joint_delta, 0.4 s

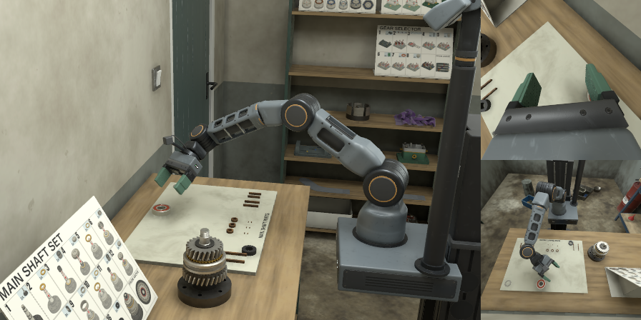R joints 15 50 68 60 60 77, 697 -23 144, 42 67 -62, 84 -54 -1, 78. Torso joints 528. Base. Camera 269 1510 793, 13 -93 -34, -99 -15 2

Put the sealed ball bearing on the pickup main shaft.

R543666276478502573500 B500500500
